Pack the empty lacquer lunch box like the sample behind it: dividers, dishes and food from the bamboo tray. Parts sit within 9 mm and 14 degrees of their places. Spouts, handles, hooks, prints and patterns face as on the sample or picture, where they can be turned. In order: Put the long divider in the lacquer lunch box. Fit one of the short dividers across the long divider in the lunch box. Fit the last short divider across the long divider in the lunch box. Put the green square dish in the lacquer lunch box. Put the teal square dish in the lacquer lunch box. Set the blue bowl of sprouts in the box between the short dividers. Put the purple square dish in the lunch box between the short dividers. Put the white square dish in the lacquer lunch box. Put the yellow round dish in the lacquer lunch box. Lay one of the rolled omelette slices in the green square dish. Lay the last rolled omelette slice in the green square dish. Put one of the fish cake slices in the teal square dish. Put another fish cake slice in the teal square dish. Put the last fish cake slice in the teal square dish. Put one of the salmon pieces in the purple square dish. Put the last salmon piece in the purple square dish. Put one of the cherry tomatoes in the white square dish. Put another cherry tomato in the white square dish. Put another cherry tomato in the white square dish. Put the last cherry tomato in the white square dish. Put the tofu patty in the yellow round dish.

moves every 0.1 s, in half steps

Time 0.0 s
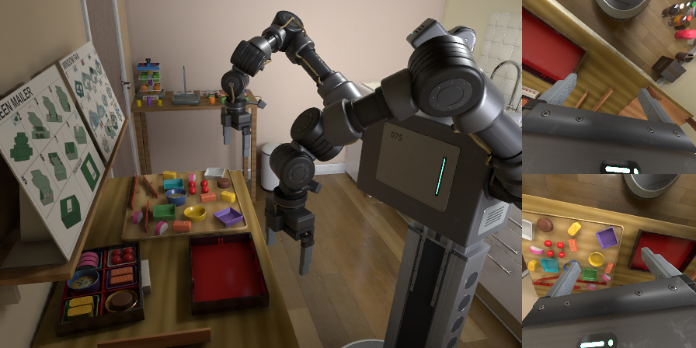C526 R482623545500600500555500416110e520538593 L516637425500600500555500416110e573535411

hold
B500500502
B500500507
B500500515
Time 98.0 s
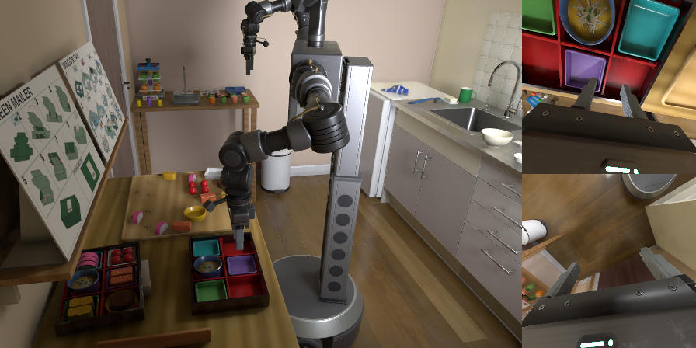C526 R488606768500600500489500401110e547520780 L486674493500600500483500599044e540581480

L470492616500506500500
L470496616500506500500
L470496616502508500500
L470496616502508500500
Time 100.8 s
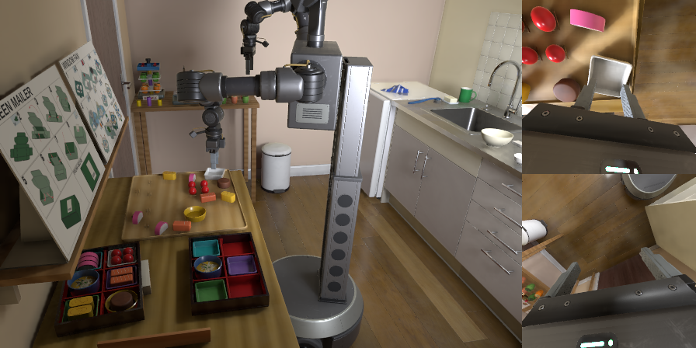C526 R487606768500600500489500401110e547521780 L455677631500600500509500600044e444582578

hold
L500520496
L502540494
L502548494
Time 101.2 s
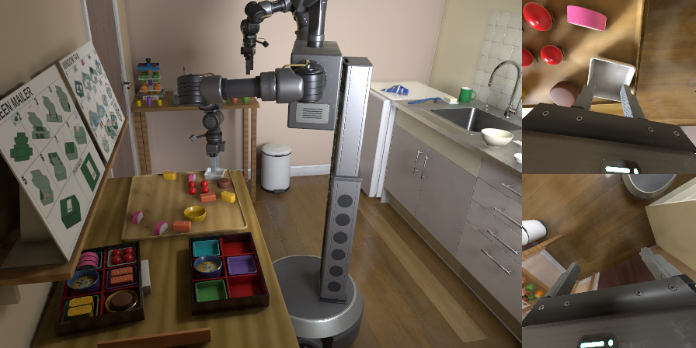C526 R487606768500600500489500401110e547521780 L455681630500600500509500600044e445585577

L500538498
L498524500
L500514500
hold
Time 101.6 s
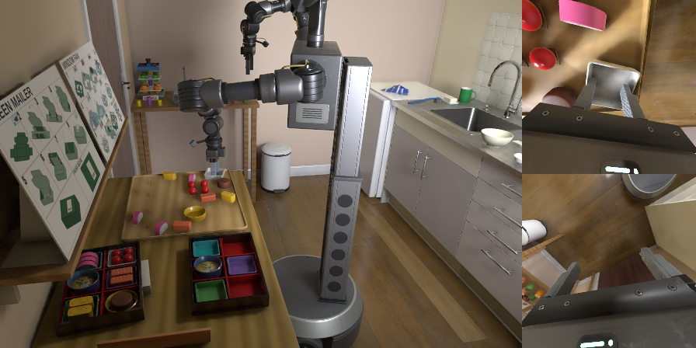C526 R487606768500600500489500401110e547521780 L455687630500600500509500600044e445589578

L502504500500500500509
hold
hold
hold
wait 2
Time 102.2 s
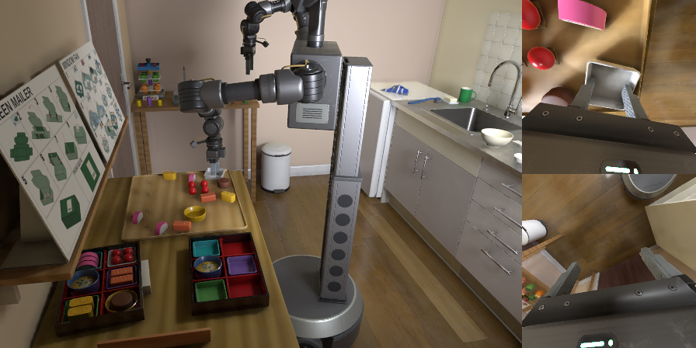C526 R487606768500600500489500401110e547521780 L455687630500600500509500600050e445589578

L500474498
L501448490
L507432461
L517434429e499444430
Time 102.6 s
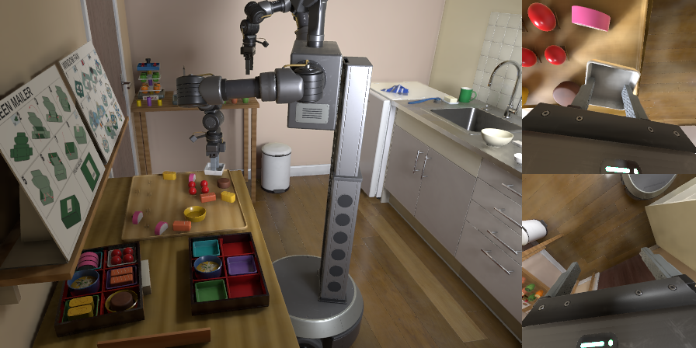C526 R487607768500600500489500401110e547521780 L455679627500600500509500600050e444583574

L525452402500498500500e505456405
L528472388500494498500e512470393
L528488380500492498500
L524492380500492500500
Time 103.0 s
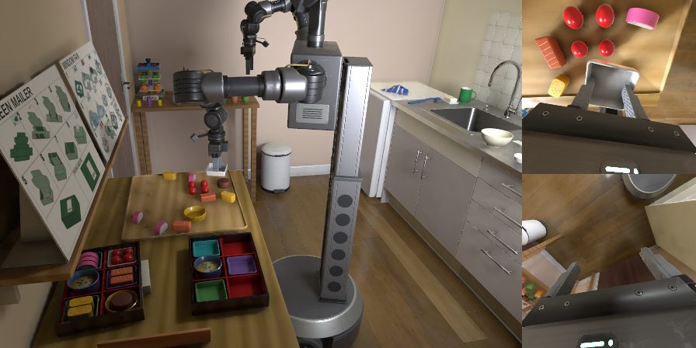C526 R487606768500600500489500401110e547521780 L460672606500600500505500600050e447577553

L524496382500492500500
L524496384498492500500
L522498382498492498500
L520500380500492498500
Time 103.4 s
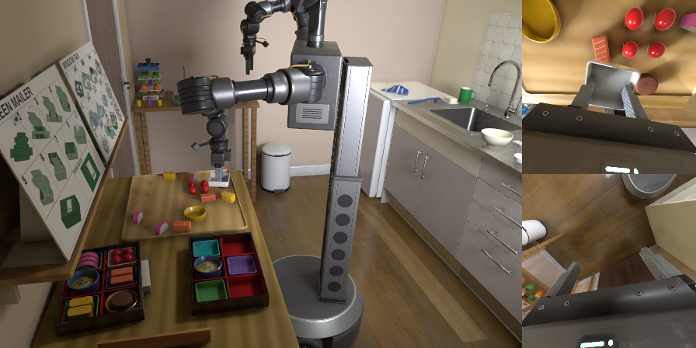C526 R487606768500600500489500401110e547521780 L464671585500600500501500600050e457577528

L517500378500490500500e588496378
L519498378500492500500e598492385
L518498382500492500500
L518500382498492500500
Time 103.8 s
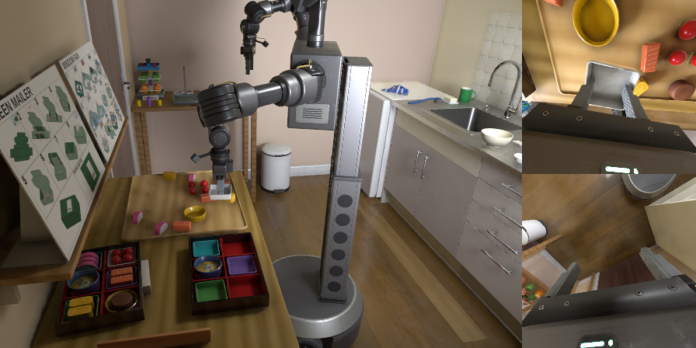C526 R487606768500600500489500401110e547521780 L468671558500600501494499600050e476576503

L520500380498492500500
L522500380500492500500
L524502380500490500500
L528504382498490500500
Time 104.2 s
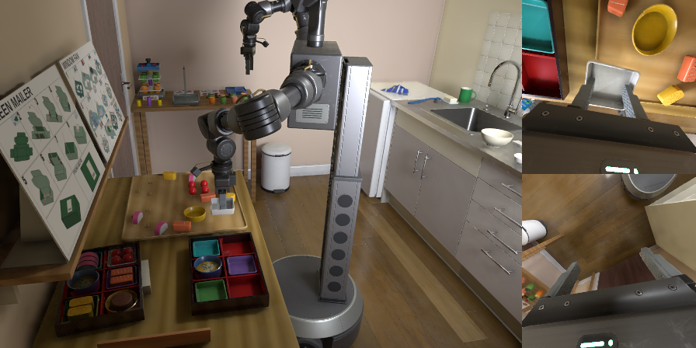C526 R487606768500600500489500401110e547521780 L471671536500600501489499599050e502578487

L534506385498492500500
L538508389500492500500
L543510399500494500500
L544510409498496500500e593514489
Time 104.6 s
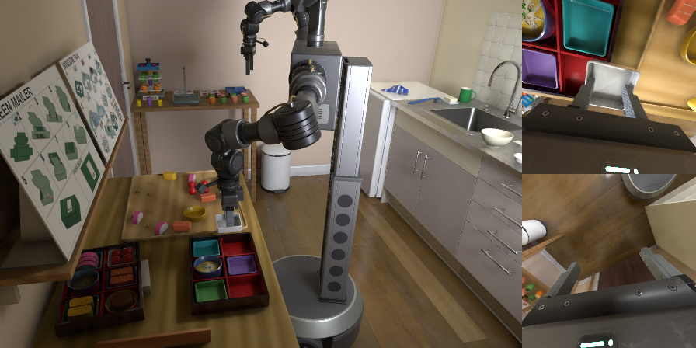C526 R487606768500600500489500401110e547521780 L479673511500600501482499598050e526580481

L535508433498498500500
L525506456
L513504479
hold
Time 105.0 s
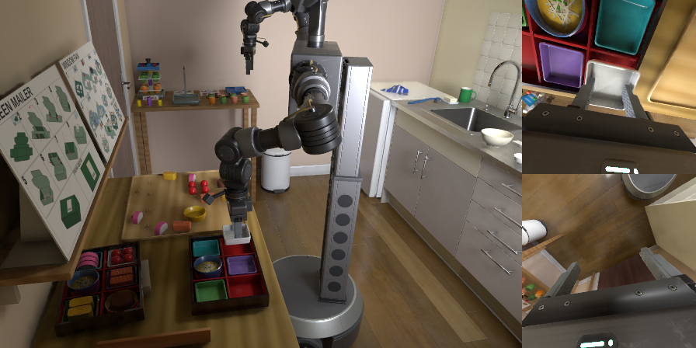C526 R487606767500600500489500401110e547521780 L485674501500600500481500598050e536582480

hold
hold
L500498500
hold
hold
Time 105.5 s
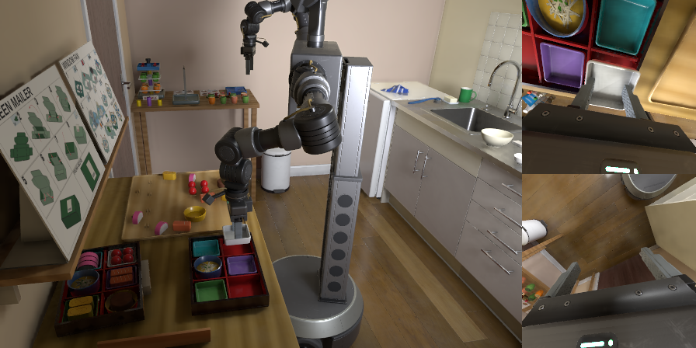C526 R487606768500600500489500401110e547521780 L485674500500600500482500598050e536582480

hold
L500516500
L500532498
L500542498
L500540500
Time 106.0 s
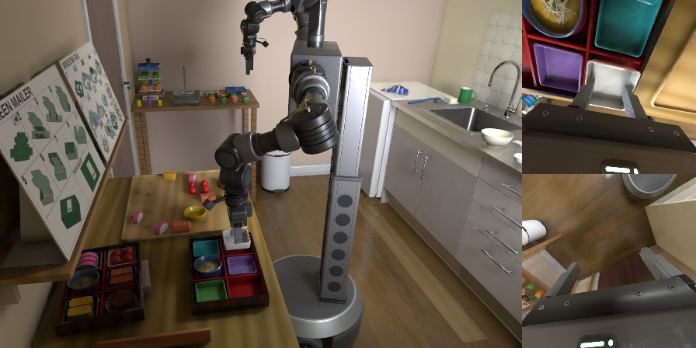C526 R487606768500600500489500401110e547521780 L485679500500600500481500598050e534581480

L502536500
L500526500
L500516500
L500510502
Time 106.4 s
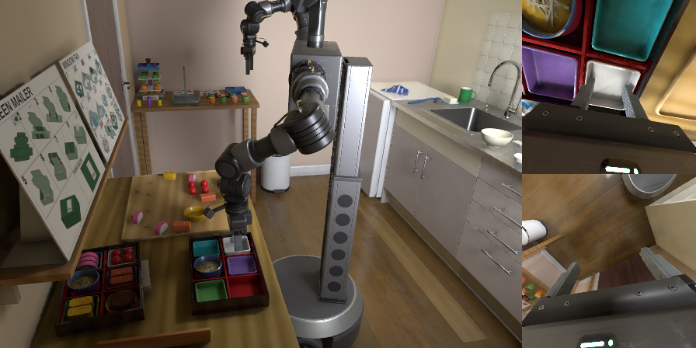C526 R487606768500600500489500401110e547521780 L485686500500600500481500598050e530581480

hold
L500502500
hold
L500500500500500500495
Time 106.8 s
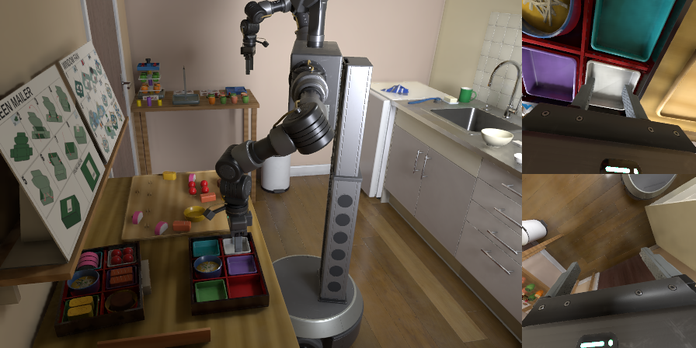C526 R487606768500600500489500401110e547521780 L485687500500600500481500598050e530581480

hold
hold
L500500500500500500496
hold
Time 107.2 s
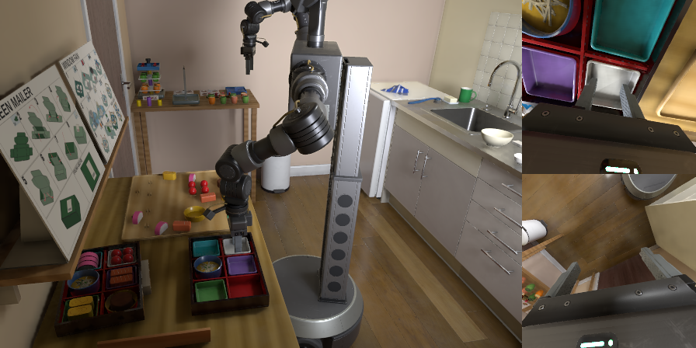C526 R487606768500600500489500401110e547521780 L485687500500600500481500598042e530581480

hold
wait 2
L500478500
L496454504
L483436521
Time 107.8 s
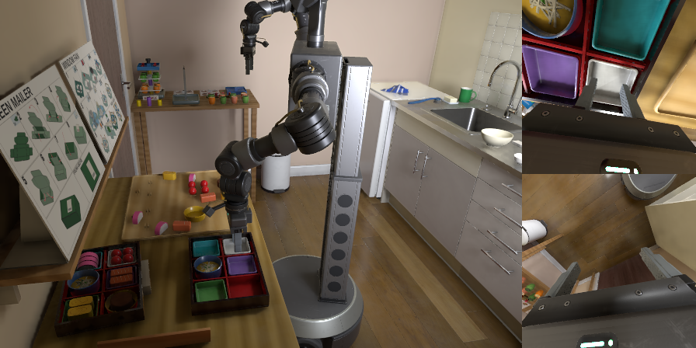C526 R487606768500600500489500401110e547521780 L484682500500600500482500598042e532581480

L469434540500502498500
L448454562501504492500
L435478577501506488540
L428494585503508488540
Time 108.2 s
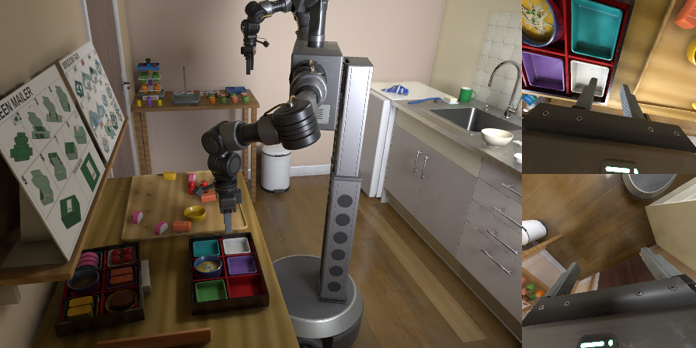C526 R488606768500600500489500401110e547521780 L476673512504600500484500599042e519580482

L430498585503508488540
L434498585501508488540e371488549
L434498585501508488529e374490559
L432498585501508488500e381490569
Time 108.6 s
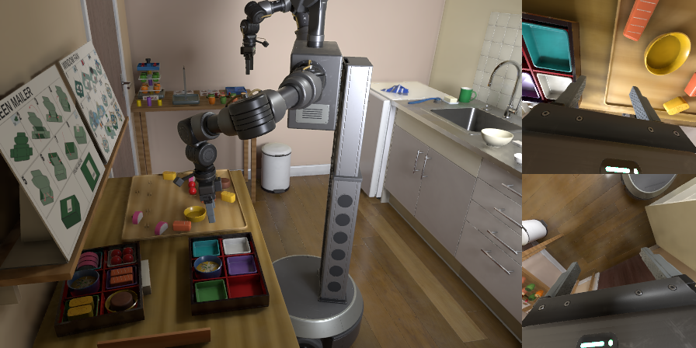C526 R487606768500600500489500401110e547521780 L462672529513599501490500599086e493577492

L432500583501506490500
L437500577501506490500
L447502566501504492500e422492566
L463506547502504496500e445486550
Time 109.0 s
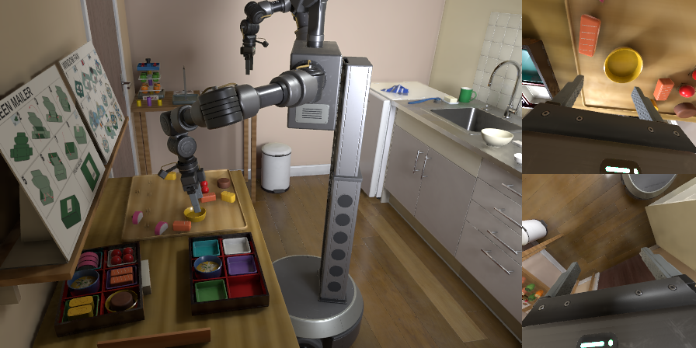C526 R487606768500600500489500401110e547521780 L449673545520598501494500600087e473577506

L476510530
L491508513
hold
hold
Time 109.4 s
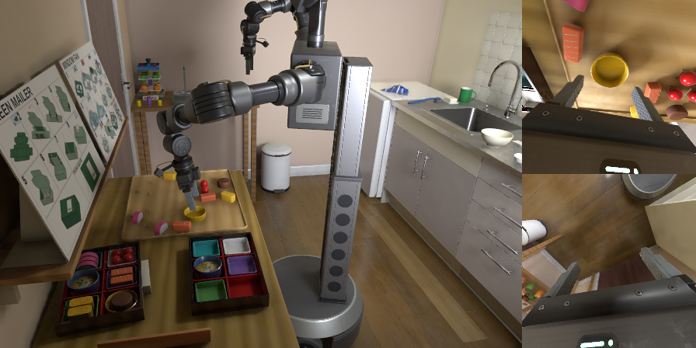C526 R487606768500600500489500401110e547521780 L446674549521598501495500600087e469576511

L500500498
hold
hold
hold
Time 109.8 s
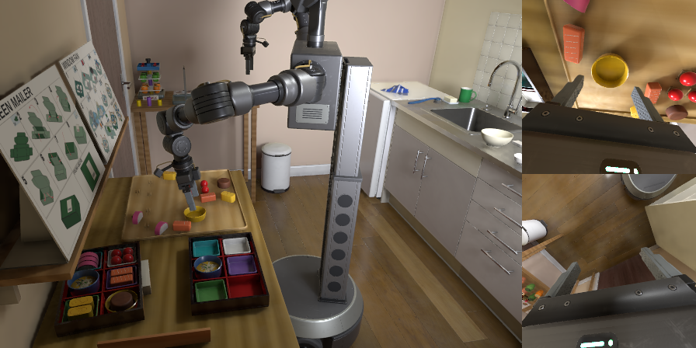C526 R487606768500600500489500401110e547521780 L446674549520598501495500600087e469576511

hold
L500512500499500510500
L500524500497500520500
L498530500498500528500
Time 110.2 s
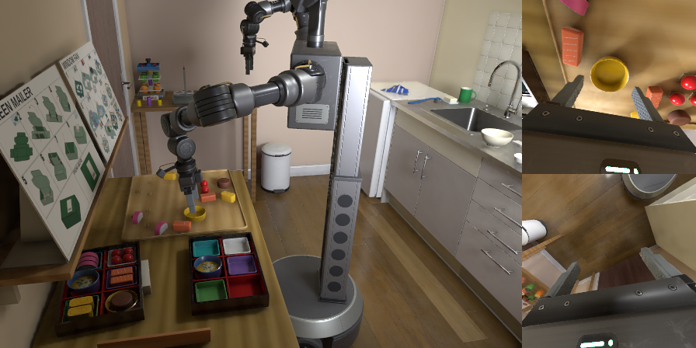C526 R487606768500600500489500401110e547521780 L446677549512599500495501600087e471577509

L496530498498500530500
L498528498499500520500
L500526500501500508500
L498520500
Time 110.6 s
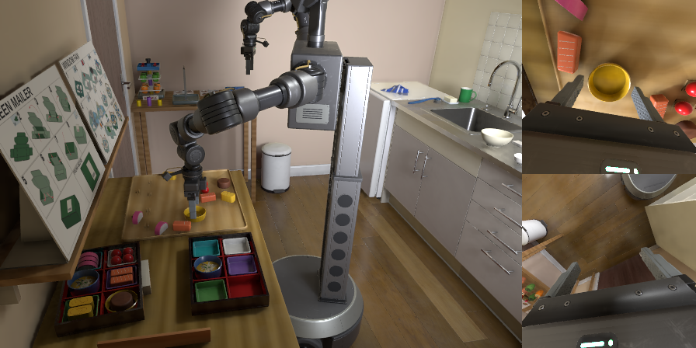C526 R487606768500600500489500401110e547521780 L445683549500600500495500600087e474580506

L500514502
L500506500
hold
hold
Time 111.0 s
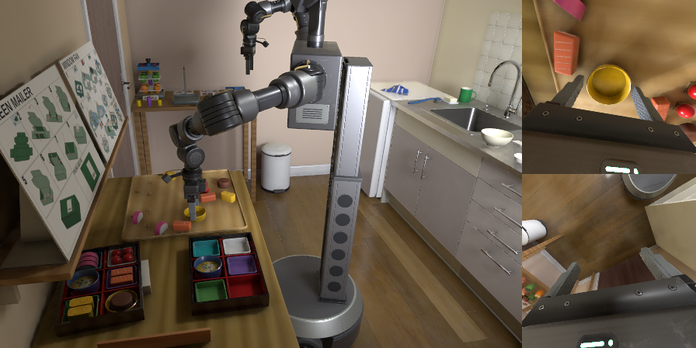C526 R487606768500600500489500401110e547521780 L445684549500600500495500600087e474582506

hold
L500500500500500500497
hold
hold
L500500500500500500497
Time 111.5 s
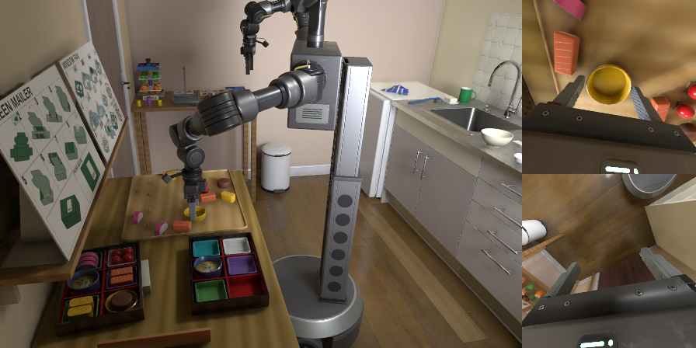C526 R487606768500600500489500401110e547521780 L445684549500600500495500600084e474582506

hold
L500500500500500500497
hold
L500500500500500500497
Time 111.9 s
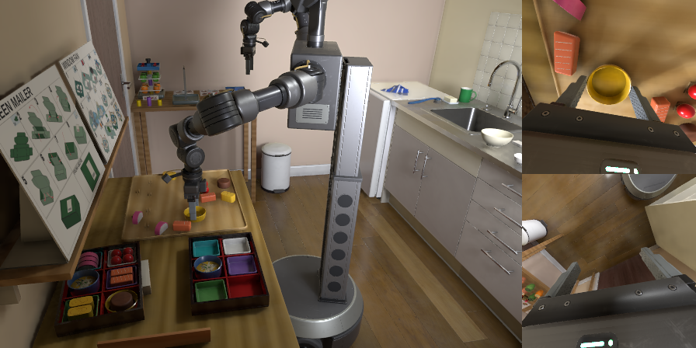C526 R487606768500600500489500401110e547521780 L445684549500600500495500600078e474582506

hold
L502500500500500500497
hold
hold
L500500500
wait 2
L500476498
